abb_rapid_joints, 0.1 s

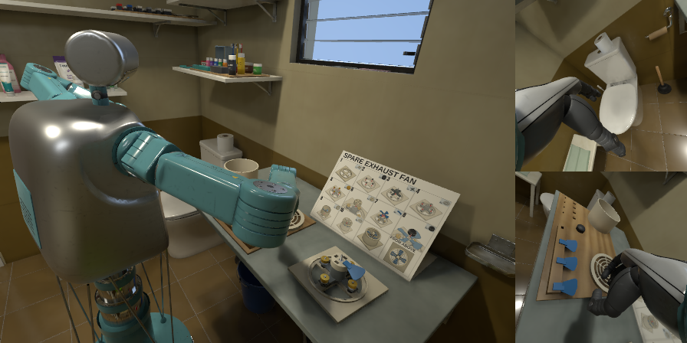R joints 48 90 -58 124 86 -41 -9, 395 -330 121, -1 0 -100, 75 66 -1, 14, tips 18 26 106, 17 67 108, 6 43 74. L joints 28 112 -45 136 45 -48 86, 365 446 157, 0 0 -100, -91 -42 0, 96, tips 15 12 123, 21 -106 124, 4 -106 125. Torso joints 317. Base. Camera -194 -767 627, 69 59 -42, 66 -75 4
T_ROB_R: MoveAbsJ [48.4,89.5,-58.0,123.7,86.5,-40.5,-9.5], vmax, fine, tool0;
T_ROB_R: g_MoveTo 14.4;
T_ROB_R: Set_thumb [17.5,25.8,106.1];
T_ROB_R: Set_index [17.4,67.3,107.7];
T_ROB_R: Set_middle [6.4,43.2,74.2];
T_ROB_L: MoveAbsJ [27.8,111.7,-44.6,136.1,45.3,-48.5,85.8], vmax, fine, tool0;
T_ROB_L: g_MoveTo 96.0;
T_ROB_L: Set_thumb [15.2,11.9,123.1];
T_ROB_L: Set_index [21.2,-105.6,124.3];
T_ROB_L: Set_middle [4.1,-106.2,125.3];
Set_torso [316.9];
Set_base [0.0,0.0,0.0];

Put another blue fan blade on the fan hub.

T_ROB_R: MoveAbsJ [53.6,79.9,-62.2,124.8,84.4,-46.2,-14.2], vmax, fine, tool0;
T_ROB_R: g_MoveTo 14.3;
T_ROB_R: Set_thumb [17.6,25.8,106.1];
T_ROB_R: Set_index [17.4,67.4,107.7];
T_ROB_R: Set_middle [6.4,43.3,73.6];
T_ROB_L: MoveAbsJ [27.9,111.9,-44.6,136.1,45.4,-48.3,85.7], vmax, fine, tool0;
Set_torso [316.1];
